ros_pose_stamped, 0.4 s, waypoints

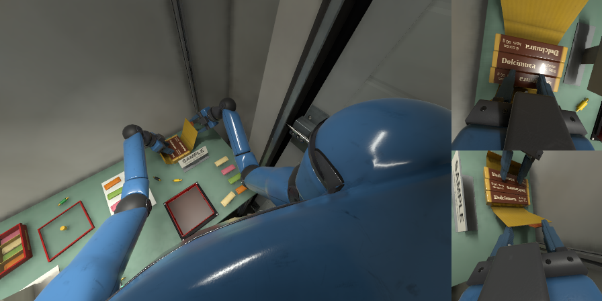R 640 -170 147, 46 58 -68, 76 15 64, 61. L 649 6 52, 6 -42 -90, -99 -13 0, 47. Base. Camera 89 -34 768, 46 -26 -85, -50 -87 0
right_pose: {position: {x: 0.6400, y: -0.1704, z: 0.1474}, orientation: {x: 0.515, y: 0.757, z: 0.400, w: 0.029}}
right_gripper: {position: 0.0606}
left_pose: {position: {x: 0.6492, y: 0.0065, z: 0.0525}, orientation: {x: 0.734, y: -0.643, z: 0.165, w: 0.143}}
left_gripper: {position: 0.0469}
base: {forward: 0.0000, left: 0.0000, turn_left: 0.000}

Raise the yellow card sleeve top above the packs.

right_pose: {position: {x: 0.6400, y: -0.1742, z: 0.1456}, orientation: {x: 0.509, y: 0.760, z: 0.403, w: 0.031}}
left_pose: {position: {x: 0.6490, y: 0.0061, z: 0.0482}, orientation: {x: 0.734, y: -0.643, z: 0.163, w: 0.142}}
base: {forward: 0.0000, left: -0.0001, turn_left: 0.000}
